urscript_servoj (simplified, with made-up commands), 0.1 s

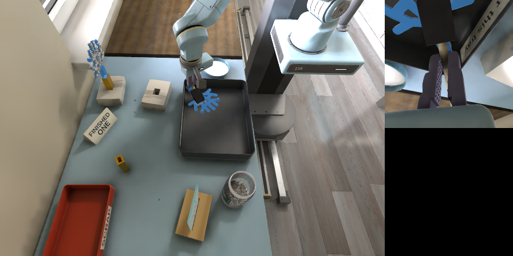R joints 67 47 11 86 -25 56 78, 352 -506 63, 1 0 -100, 57 -82 0, 9. Torso joints 485. Base. Camera 865 -497 614, -51 0 -86, -2 100 1
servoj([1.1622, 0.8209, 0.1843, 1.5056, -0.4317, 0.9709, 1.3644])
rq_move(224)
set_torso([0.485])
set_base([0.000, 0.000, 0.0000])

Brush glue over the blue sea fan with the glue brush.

servoj([1.1563, 0.8216, 0.1692, 1.4995, -0.4457, 0.9826, 1.3622])
rq_move(255)
